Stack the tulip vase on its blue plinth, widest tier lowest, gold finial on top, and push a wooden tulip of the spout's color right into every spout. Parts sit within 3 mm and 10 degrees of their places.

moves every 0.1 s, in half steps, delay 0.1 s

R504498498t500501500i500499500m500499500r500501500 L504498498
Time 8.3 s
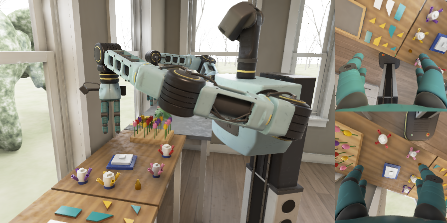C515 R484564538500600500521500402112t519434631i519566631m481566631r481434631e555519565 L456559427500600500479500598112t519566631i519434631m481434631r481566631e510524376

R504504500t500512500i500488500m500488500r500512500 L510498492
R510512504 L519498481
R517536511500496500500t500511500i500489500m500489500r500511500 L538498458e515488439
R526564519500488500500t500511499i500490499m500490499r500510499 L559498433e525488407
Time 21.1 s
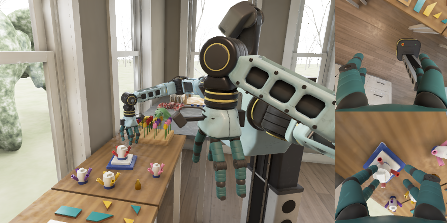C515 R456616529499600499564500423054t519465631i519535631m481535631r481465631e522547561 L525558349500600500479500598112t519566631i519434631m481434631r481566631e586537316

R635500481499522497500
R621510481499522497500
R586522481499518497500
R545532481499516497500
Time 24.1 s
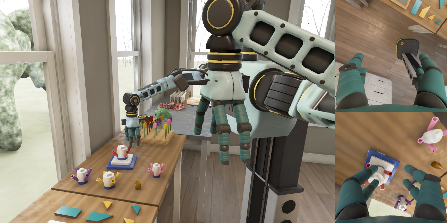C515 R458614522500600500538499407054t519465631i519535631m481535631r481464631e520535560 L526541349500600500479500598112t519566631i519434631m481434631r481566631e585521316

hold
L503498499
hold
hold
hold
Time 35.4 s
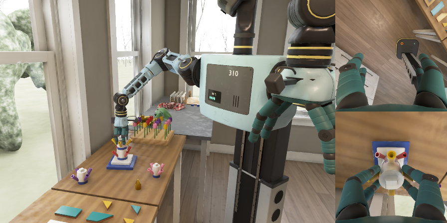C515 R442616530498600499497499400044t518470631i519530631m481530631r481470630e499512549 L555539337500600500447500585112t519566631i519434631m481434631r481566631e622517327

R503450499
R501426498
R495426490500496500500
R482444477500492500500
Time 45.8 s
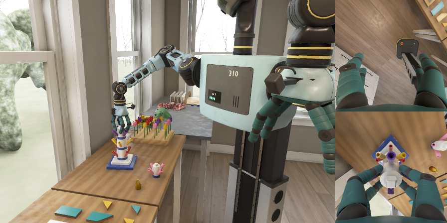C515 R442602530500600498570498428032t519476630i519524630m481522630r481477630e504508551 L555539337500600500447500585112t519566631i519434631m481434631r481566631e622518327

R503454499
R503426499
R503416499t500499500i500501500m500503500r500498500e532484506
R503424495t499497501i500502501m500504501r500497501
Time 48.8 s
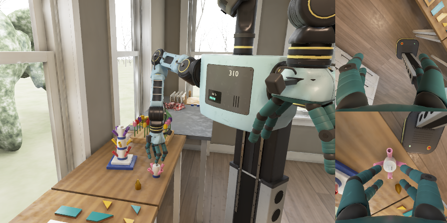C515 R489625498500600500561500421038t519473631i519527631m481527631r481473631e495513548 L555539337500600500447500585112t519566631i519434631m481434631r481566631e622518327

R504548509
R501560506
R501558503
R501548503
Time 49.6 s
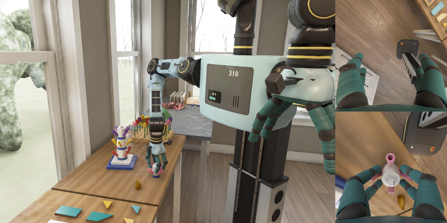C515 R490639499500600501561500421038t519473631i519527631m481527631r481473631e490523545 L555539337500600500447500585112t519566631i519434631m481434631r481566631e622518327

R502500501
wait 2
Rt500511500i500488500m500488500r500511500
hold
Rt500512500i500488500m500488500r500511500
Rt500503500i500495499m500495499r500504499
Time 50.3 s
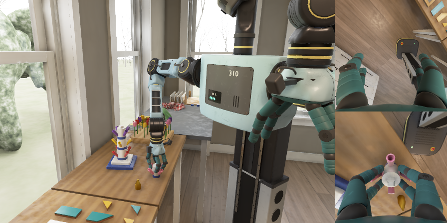C515 R490639499500600501561501421023t519481631i519519631m481520631r481480631e490524545 L555539337500600500447500585112t519566631i519434631m481434631r481566631e622518327

Rt500513494i500478489m500478489r500522490
Rt500525486i500462475m500462475r500538476
Rt500529481i500458467m500457467r500544467
Rt499527483i500459469m500459469r500542468
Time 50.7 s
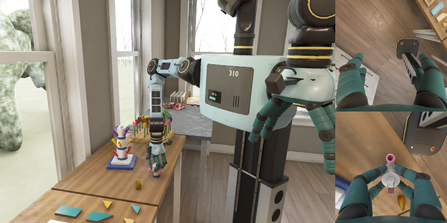C515 R490639499500600501561501421013t519485630i519514630m481515630r481484630e490524545 L555539337500600500447500585112t519566631i519434631m481434631r481566631e622518327

R502490501t499525485i500460470
R502476501
R491452499500498500500
R473426495500492500500
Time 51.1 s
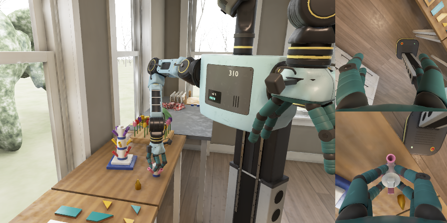C515 R490638499500600501561500421011t520487628i519514629m481514630r481485630e491523546 L555539337500600500447500585112t519566631i519434631m481434631r481566631e622518327

R452404493500482500500e539436517
R433392493500472500500
R420388499498462499500
R416388506498458499500
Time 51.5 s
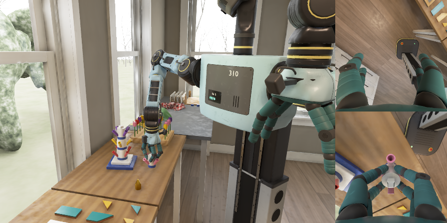C515 R483623498500600501567501426011t520487628i519514629m481514630r481485630e496513548 L555539337500600500447500585112t519566631i519434631m481434631r481566631e622518327

R413390514498456499500
R412392523499456502500
R415392534499456502500
R418394543500456500500e535478505
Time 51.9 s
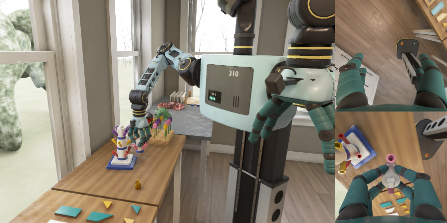C515 R468604500500600500583500445010t520487628i519514629m481514630r481485630e503504549 L555539337500600500447500585112t519566631i519434631m481434631r481566631e622518327

R423396555500456500500e533488507
R425400566500456500500
R431408579499458502500
R438418591500458500500t498524487i501460470r501541469
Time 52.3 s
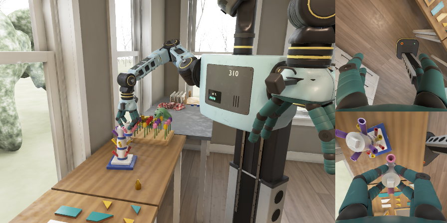C515 R454587508500600500595500468010t520487628i519514629m481514630r481485630e509500550 L555539337500600500447500585112t519566631i519434631m481434631r481566631e622517327

R449442596500462500500
R464474591500470500500
R477506573502480501500
R488528549
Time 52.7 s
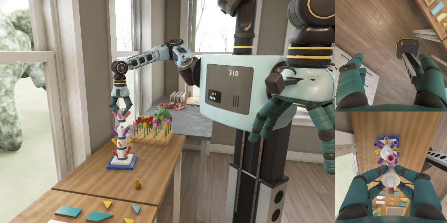C515 R444576524501600499600499491011t520487628i519514629m481514630r481485630e512499551 L555539337500600500447500585112t519566631i519434631m481434631r481566631e623518327

R496532526502496501500
R500526512
R502514504
R503506499
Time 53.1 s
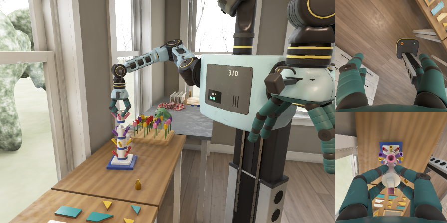C515 R442581530500600500600500495011t520487628i519514629m481514630r481485630e511500551 L555539337500600500447500585112t519566631i519434631m481434631r481566631e623517327

hold
Ri501460469m501460469r501541468
Ri501460469m501460469r501541468
Ri501460469m501460469r501541468
Ri501460469m501460469r501541468
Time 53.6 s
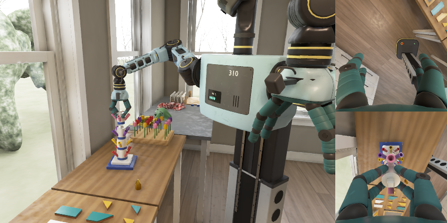C515 R442582530500600500600500495011t520487628i519514629m481514630r481485629e511500551 L555539337500600500447500585112t519566631i519434631m481434631r481566631e622517327

Ri501460469m501460469r501541468
Ri501460469m501460469r501541468
Ri501460470m501460469r501541468
Ri502460470m501460469r501541468
Ri502460470m502460469r502541468
R502498501499498502500i502460470m502460469r502541468
R502500501497496501500t498523487i502460470m502460469r502541468
R502504501i502460470m502460469r502541468
R503508499i502460470m502460469r502541468
R503510499i502460470m502460469r502541468
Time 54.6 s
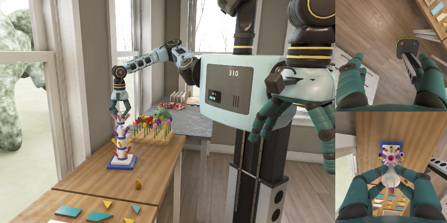C515 R442582530500600499600500497011t520487628i519514629m481514630r481485629e511501551 L555539337500600500447500585112t519566631i519434631m481434631r481566631e622517327

R503512499i502460470m502460469r502541468
R502512501i502460470m502460469r502541468
R502512501i502460470m502460469r502541468
R502510501i502460470m502460469r502541468
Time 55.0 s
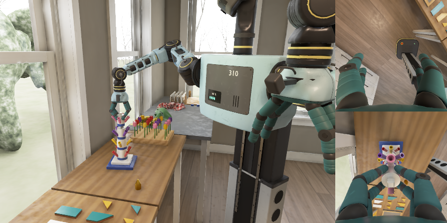C515 R442585530500600499600500497011t520487628i519514629m481514630r481485629e510501551 L555539337500600500447500585112t519566631i519434631m481434631r481566631e622517327

R503510499i502460470m502460469r502541468
R502510501i502460470m502460469r502541468
R502512501i502460470m502460469r502541468
R502510501i502460470m502460469r502541468
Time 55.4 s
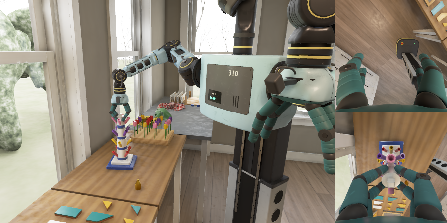C515 R442587530500600499600500497011t520487628i519514629m481514630r481485629e509501551 L555539337500600500447500585112t519566631i519434631m481434631r481566631e622517327

Ri502460470m502460469r502541468
Ri502460470m502460469r502541468
Ri502460470m502460469r502541468
Ri502460470m502460469r502541468
Ri502460470m502460469r502541468
R502498501i502460470m502460469r502541468
Ri502460470m502460469r502541468
Ri502460470m502460469r502541468
Ri502460470m502460469r502542468
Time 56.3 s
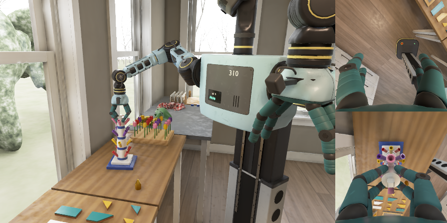C515 R442588530500600499600500497011t520487628i519514629m481514630r481485629e509502551 L555539337500600500447500585112t519566631i519434631m481434631r481566631e622518327

R503500499t499515494i502473485m502472485r502529484
Rt500503499i500495498m500495498r500505498
Rt500498500i500502500m500502500r500498500
Rt500497500i500503500m500503500r500497500
Rt499492500i500508500m500508500r500493500
Rt499487502i500513501m500512501r500489501
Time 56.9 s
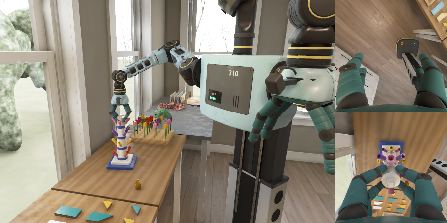C515 R442587530500600499600500497016t520484629i519516630m481517630r481482630e509502551 L555539337500600500447500585112t519566631i519434631m481434631r481566631e622517327

Rt499486502i500514501m500512501r500488501
Rt499493502i500507501m500506501r500494501
Rt499499500
Ri500499500r500501500
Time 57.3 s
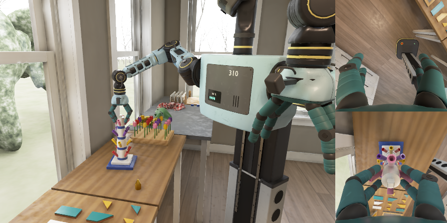C515 R442588530500600499600500497043t519470631i519529631m481528631r481471631e509502551 L555539337500600500447500585112t519566631i519434631m481434631r481566631e622517327

Rt500501500
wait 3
R503492499
R503480499
R503464499
R502442501
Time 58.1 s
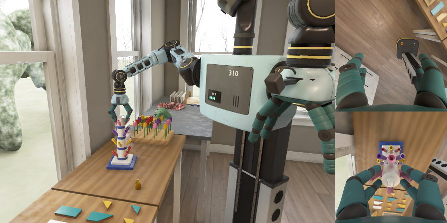C515 R442587530500600499600500497041t519472631i519528631m481529631r481472631e509501551 L555539337500600500447500585112t519566631i519434631m481434631r481566631e622517327

R505428496
R512426484
R523438463
R536460435
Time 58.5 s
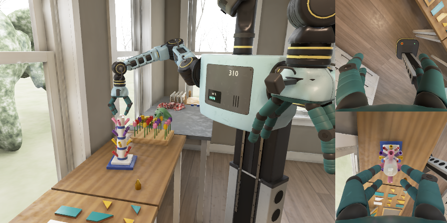C515 R443576529500600499600500497041t519472631i519528631m481529631r481472631e513499551 L555539337500600500447500585112t519566631i519434631m481434631r481566631e622517327

R546490413
R554526399e496502500
R557554394500502500500e479508499
R555576398e463516498
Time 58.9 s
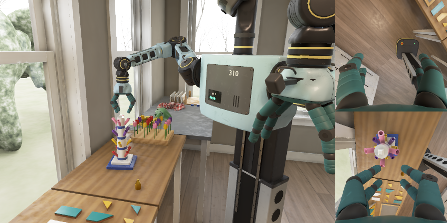C515 R449572517499600500600501497041t519472631i519528631m481529631r481472631e515496550 L555539337500600500447500585112t519566631i519434631m481434631r481566631e622517327

R552588403e445526494
R548598409
R544604415
R543608421
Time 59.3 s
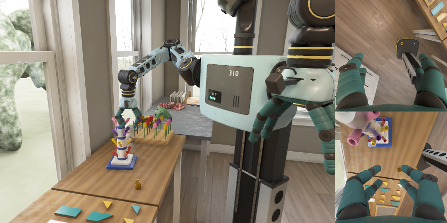C515 R458587500500600500600500496041t519472631i519528631m481529631r481472631e507500550 L555539337500600500447500585112t519566631i519434631m481434631r481566631e622518327

R540612426498502499500
R539616430
R535616437499502502500
R531614444
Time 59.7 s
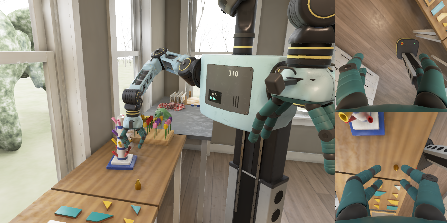C515 R465606486501600500600499495041t519472631i519528631m481529631r481472631e493513546 L555539337500600500447500585112t519566631i519434631m481434631r481566631e622518327

R526606455
R519592470
R512574481
R506552490
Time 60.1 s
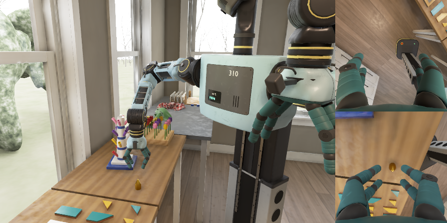C515 R470625478500600500600500495041t519472631i519528631m481529631r481472631e485530541 L555539337500600500447500585112t519566631i519434631m481434631r481566631e623518327

R505534496
R503518499
hold
hold
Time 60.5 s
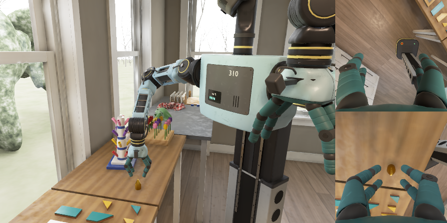C515 R470633476500600500600500495041t519472631i519528631m481529631r481472631e483535539 L555539337500600500447500585112t519566631i519434631m481434631r481566631e623518327

hold
hold
R501512506
R501528510501500498500
R501548510
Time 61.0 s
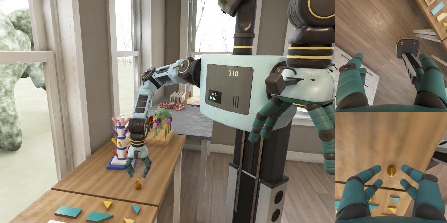C515 R470634477500600500600500495041t519472631i519528631m481529631r481472631e483536539 L555539337500600500447500585112t519566631i519434631m481434631r481566631e623518327

R500558507
R502558504
R503548502
R502530501
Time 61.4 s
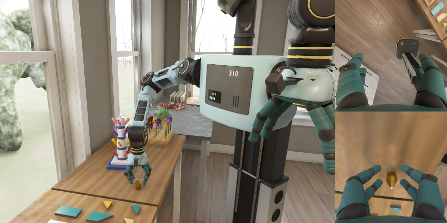C515 R470644478501600500600499495041t519472631i519528631m481529631r481472631e483541536 L555539337500600500447500585112t519566631i519434631m481434631r481566631e622518327

R502514501
hold
R502502501
hold
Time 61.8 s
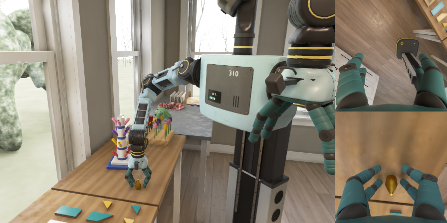C515 R470647478501600500600499495041t519472631i519528631m481529631r481472631e483543535 L555539337500600500447500585112t519566631i519434631m481434631r481566631e623518327

hold
hold
Rm500493500r500509500
Rm500487499r500514499
Rm500481495r500518495
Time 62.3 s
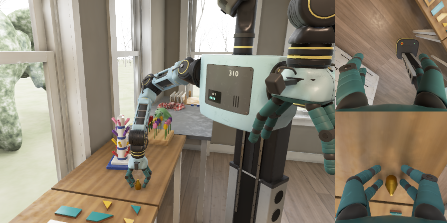C515 R470647478500600500600500495041t519472631i519528631m481526631r481476631e483543535 L555539337500600500447500585112t519566631i519434631m481434631r481566631e623518327

Rm500482494r500518494
Rm500482493r500518493
Rm500482493r500518493
hold
hold
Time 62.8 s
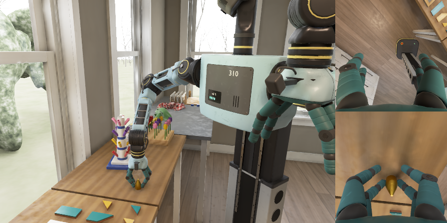C515 R470647478500600500600500495041t519472631i519528631m481520630r481481630e483543535 L555539337500600500447500585112t519566631i519434631m481434631r481566631e623518327

hold
R502486501
R501468503
R496440514
R489418524
R484396540
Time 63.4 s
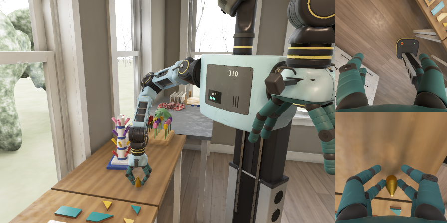C515 R470642478500600500600500495041t519472631i519528631m481520630r481481630e483540537 L555539337500600500447500585112t519566631i519434631m481434631r481566631e623518327

R479382548500500500500
R476376556
R475374558
R474374559e563396531
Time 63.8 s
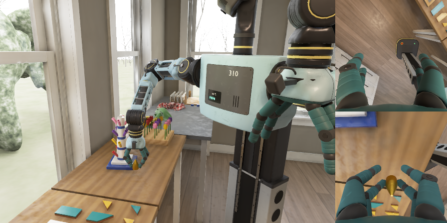C515 R466623486500600500600500495041t519472631i519528631m481520630r481481630e487523544 L555539337500600500447500585112t519566631i519434631m481434631r481566631e623518327

R473376561
R471376565
R471380569
R468380572
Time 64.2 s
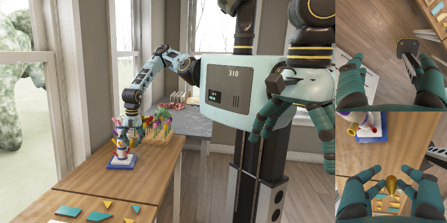C515 R462602496499600500600501495041t519472631i519528631m481520630r481481630e499505548 L555539337500600500447500585112t519566631i519434631m481434631r481566631e622518327

R466384576
R464388579
R461392584e556480505
R458400592
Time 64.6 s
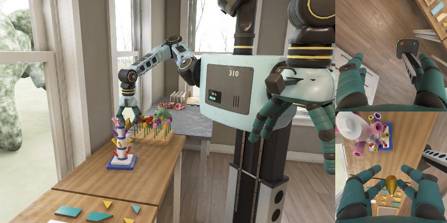C515 R456582508500600500600500495041t519472631i519528631m481520630r481481630e512495549 L555539337500600500447500585112t519566631i519434631m481434631r481566631e622518327

R455412597
R457440598
R458472592
R466512573
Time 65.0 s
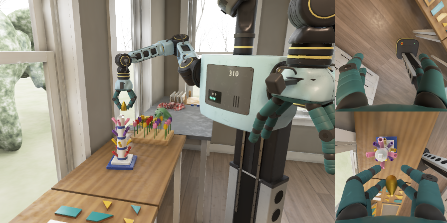C515 R448567524500600500600500495041t519472631i519528631m481520630r481481630e518494550 L555539337500600500447500585112t519566631i519434631m481434631r481566631e622518327

R476540553
R488550530
R496544514
R500528504
